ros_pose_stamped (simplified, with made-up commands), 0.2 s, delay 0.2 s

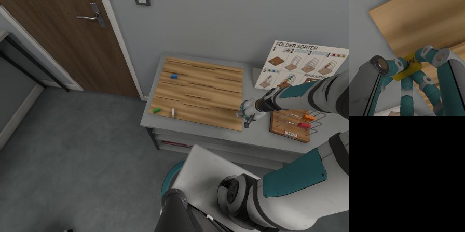R 475 55 82, 22 13 -97, 83 49 25, 11, tips 0 -14 148, 29 -8 150, 7 11 149, -8 11 149, -27 -9 150. Base. Camera -5 217 765, 37 21 -90, 49 -87 0
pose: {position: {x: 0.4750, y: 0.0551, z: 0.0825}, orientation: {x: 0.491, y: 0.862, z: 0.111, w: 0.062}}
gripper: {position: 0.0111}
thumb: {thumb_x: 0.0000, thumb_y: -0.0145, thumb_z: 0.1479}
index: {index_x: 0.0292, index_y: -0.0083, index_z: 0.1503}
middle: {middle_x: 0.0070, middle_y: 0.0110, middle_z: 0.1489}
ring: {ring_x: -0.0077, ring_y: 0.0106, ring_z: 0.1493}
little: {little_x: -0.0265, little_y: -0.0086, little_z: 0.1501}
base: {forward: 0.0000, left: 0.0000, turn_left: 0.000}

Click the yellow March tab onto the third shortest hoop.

pose: {position: {x: 0.4858, y: 0.0256, z: 0.1052}, orientation: {x: 0.519, y: 0.845, z: 0.110, w: 0.062}}
gripper: {position: 0.0000}
thumb: {thumb_x: 0.0000, thumb_y: -0.0034, thumb_z: 0.1418}
index: {index_x: 0.0168, index_y: -0.0055, index_z: 0.1458}
middle: {middle_x: 0.0000, middle_y: -0.0031, middle_z: 0.1410}
ring: {ring_x: -0.0006, ring_y: -0.0012, ring_z: 0.1420}
little: {little_x: -0.0152, little_y: -0.0056, little_z: 0.1457}
